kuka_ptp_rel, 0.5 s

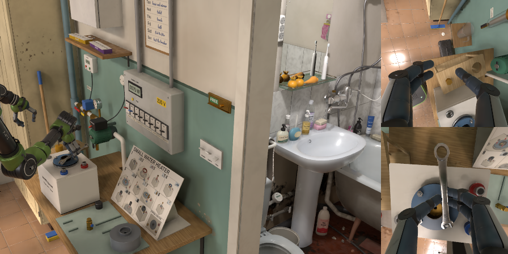R joints -25 16 88 32 -74 109, 581 66 252, 28 3 -96, 0 -100 -3, 9, tips 0 -13 143, 12 13 145, -12 12 145. L joints 33 6 111 37 -75 121, 550 440 322, 31 14 -94, 87 -44 22, 42, tips 0 30 146, 12 -28 146, -12 -29 147. Torso joints 841. Base. Camera -408 -1610 1207, 68 62 -40, 67 -74 1

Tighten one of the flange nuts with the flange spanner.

R: PTP_REL {A1 -2.11, A2 -3.47, A3 4.99, A4 -14.84, A5 7.59, A6 22.40}
R: GRIP(0.0)
L: GRIP(42.0)
